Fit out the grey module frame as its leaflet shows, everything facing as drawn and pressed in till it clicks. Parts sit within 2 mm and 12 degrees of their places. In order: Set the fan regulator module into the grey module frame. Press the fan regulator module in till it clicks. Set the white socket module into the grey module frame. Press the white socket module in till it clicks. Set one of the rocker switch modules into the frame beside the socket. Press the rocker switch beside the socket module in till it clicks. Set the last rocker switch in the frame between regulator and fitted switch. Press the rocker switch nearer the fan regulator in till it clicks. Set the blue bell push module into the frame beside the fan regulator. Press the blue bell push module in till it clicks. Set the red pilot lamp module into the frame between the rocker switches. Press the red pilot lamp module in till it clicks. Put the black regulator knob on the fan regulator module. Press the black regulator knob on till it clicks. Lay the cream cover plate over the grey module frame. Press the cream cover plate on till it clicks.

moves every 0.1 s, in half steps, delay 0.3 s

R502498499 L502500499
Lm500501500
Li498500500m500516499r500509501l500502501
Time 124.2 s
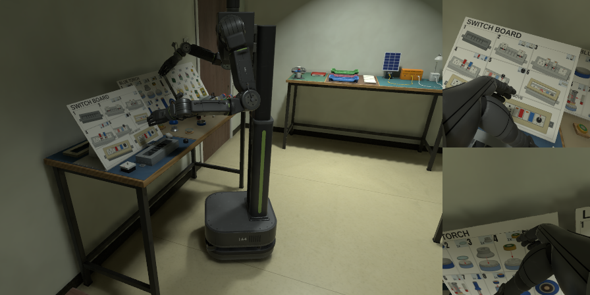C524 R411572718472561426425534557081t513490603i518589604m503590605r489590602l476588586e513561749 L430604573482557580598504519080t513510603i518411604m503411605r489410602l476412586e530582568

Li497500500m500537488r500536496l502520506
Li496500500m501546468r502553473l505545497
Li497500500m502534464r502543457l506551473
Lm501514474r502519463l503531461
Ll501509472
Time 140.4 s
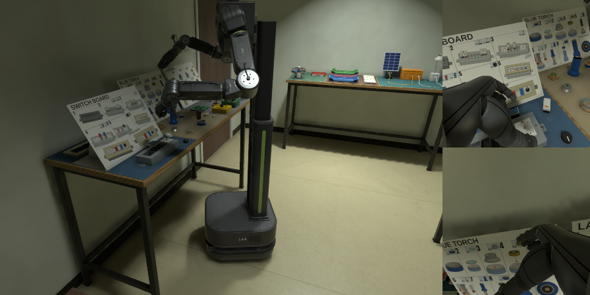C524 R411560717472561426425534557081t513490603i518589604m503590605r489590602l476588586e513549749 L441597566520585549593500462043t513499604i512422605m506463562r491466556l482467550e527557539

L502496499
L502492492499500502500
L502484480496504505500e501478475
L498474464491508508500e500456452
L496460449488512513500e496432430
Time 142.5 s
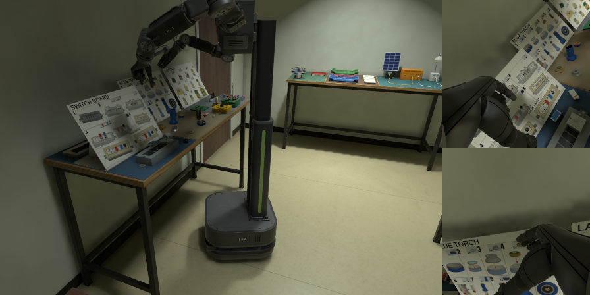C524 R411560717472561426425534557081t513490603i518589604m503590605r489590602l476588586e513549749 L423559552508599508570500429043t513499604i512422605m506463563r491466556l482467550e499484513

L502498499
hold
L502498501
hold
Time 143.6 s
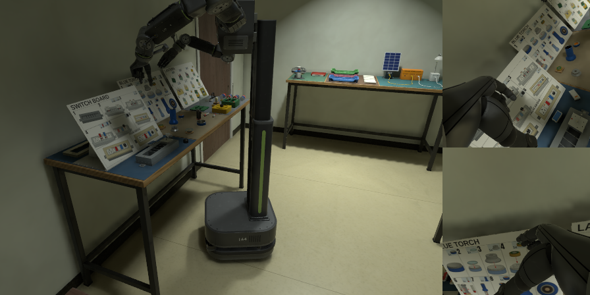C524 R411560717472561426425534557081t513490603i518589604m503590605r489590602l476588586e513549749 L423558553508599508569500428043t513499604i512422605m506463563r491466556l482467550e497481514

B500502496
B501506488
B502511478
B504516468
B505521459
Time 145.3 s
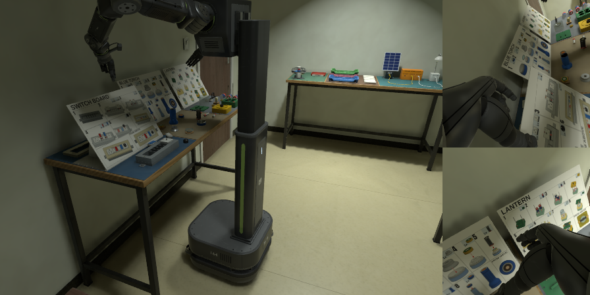C524 R453560731437561452465534587081t513490603i518589604m503590605r489590602l476588586e554549709 L377558584511599502522500402043t513499604i512422605m506463562r491466556l482467550e425481511

B509535428
B508532435
B507529442
B506526449
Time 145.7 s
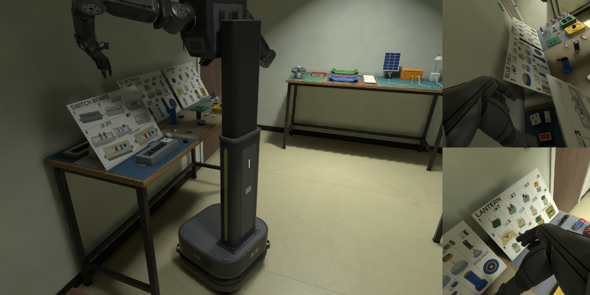C524 R473560729427561469489534593081t513490603i518589604m503590605r489590602l476588586e567549678 L363558606511599500496500400043t513499604i512422605m506463562r491466556l482467550e387481526

B505521458
B503516467
B502511477
B501506488
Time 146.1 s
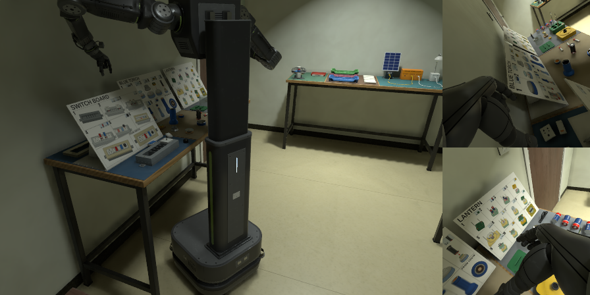C524 R485560725423561480503534594081t513490603i518589604m503590605r489590602l476588586e570549661 L357558621511599498481500402043t513499604i512422605m506463562r491466556l482467550e369481538

hold
hold
hold
hold
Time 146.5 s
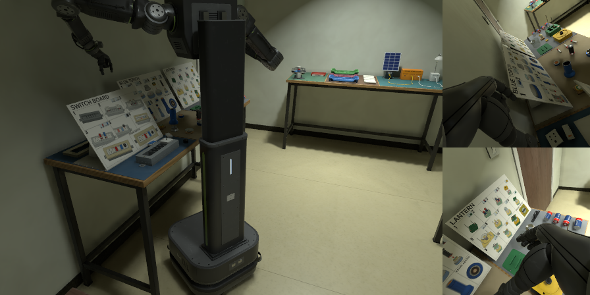C524 R488560724423561484507534594081t513490603i518589604m503590605r489590602l476588586e570549656 L357558625511599498477500403043t513499604i512422605m506463563r491466556l482467550e364481542

hold
E502501
E519509
E548522
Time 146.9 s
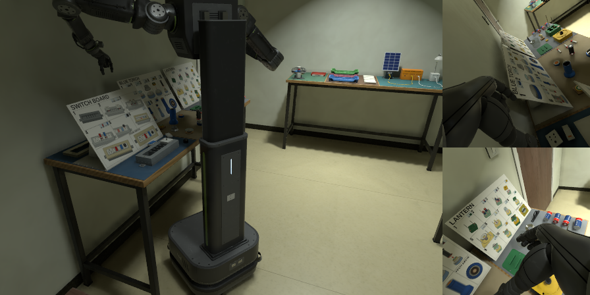C524 R488560724423561484507534594081t513490603i518589604m503590605r489590602l476588586e570549656 L357558625511599498477500403043t513499604i512422605m506463563r491466556l482467550e364481542

E582538
E607549
E613553
E599546
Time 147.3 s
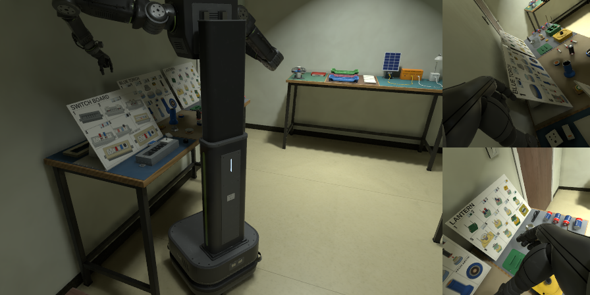C524 R488560724423561484507534594081t513490603i518589604m503590605r489590602l476588586e570549656 L357558625511599498477500403043t513499604i512422605m506463562r491466556l482467550e364481541

E567532
hold
hold
hold
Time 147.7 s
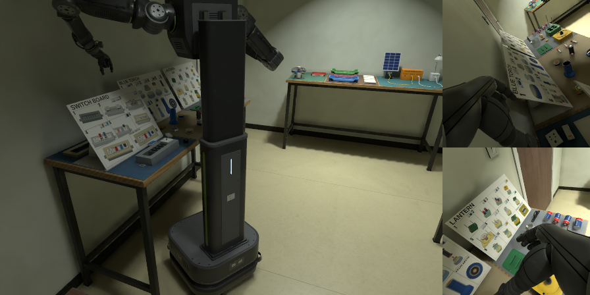C524 R488560724423561484507534594081t513490603i518589604m503590605r489590602l476588586e570549656 L357558625511599498477500403043t513499604i512422605m506463563r491466556l482467550e364481541

hold
hold
hold
hold
L500498496
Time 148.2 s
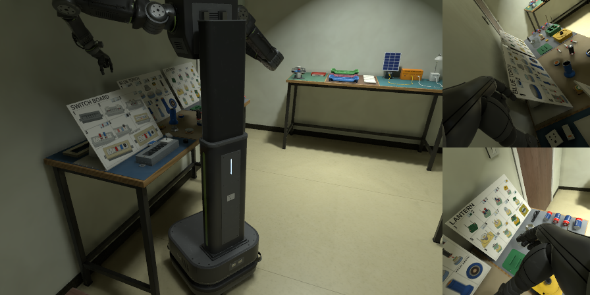C524 R488560724423561484507534594081t513490603i518589604m503590605r489590602l476588586e570549656 L357558625511599498477500403043t513499604i512422605m506463562r491466556l482467550e364481541

L493500491500498502500
L482502479500494502500
L471506468500488504500e508508475
L460510457500484504500e511512467
L456518447502482504500e513518463
L457526443502482502500e515532457
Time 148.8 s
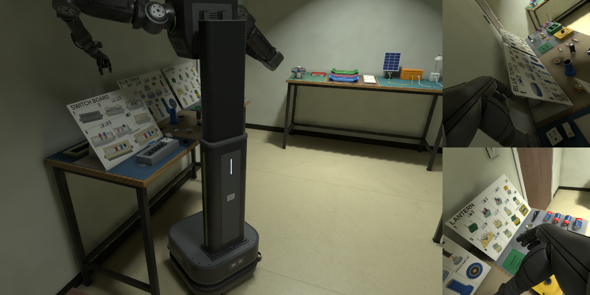C524 R488560724423561484507534594081t513490603i518589604m503590605r489590602l476588586e570549656 L354559623510600498480500402043t513499604i512422605m506463563r491466556l482467550e365482539

L461536445502482500500e515544457
L472546450502482498500e515554459
L483558463502486496500e511564467
L498566478502490494500e504568480
